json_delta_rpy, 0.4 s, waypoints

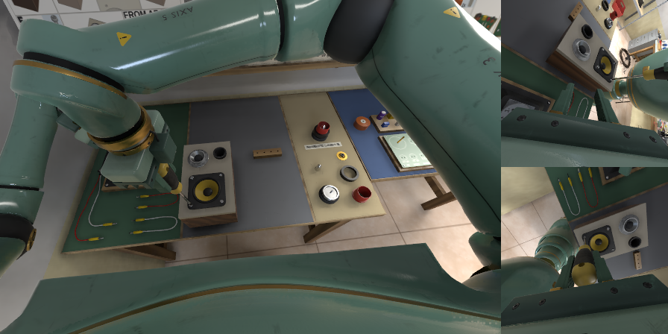R 303 142 279, 0 0 -100, 100 -9 0, 31. L 445 267 186, -25 -70 -67, -83 -20 52, 40. Base. Head -5 59. Camera 126 -5 597, 51 -4 -86, -9 -100 0

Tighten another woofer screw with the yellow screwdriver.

{"right": {"position": {"x": -2.9, "y": -1.5, "z": 0.9}, "rotation": {"roll": 0.4, "pitch": 0.3, "yaw": 56.1}, "grip": 0.01}, "left": {"rotation": {"roll": 0.0, "pitch": -0.1, "yaw": 0.0}}, "base": {"forward": 0.1, "left": 0.2, "turn_left": 0.0}}
